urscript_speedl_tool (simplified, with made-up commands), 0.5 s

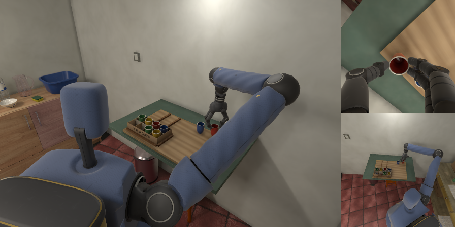R 307 692 1076, 0 100 0, -100 0 -9, 44, tips 0 -33 176, 15 33 178, -15 34 178. Camera 803, 1 49 87, 100 -2 0

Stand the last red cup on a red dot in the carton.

speedl(in_tool([-0.020, 0.138, -0.136, 0.00, 0.00, 0.00]), a=5)
rq_move(205)
set_thumb([0.000, 0.000, 0.000])
set_index([0.000, 0.000, 0.000])
set_middle([0.000, -0.002, 0.002])
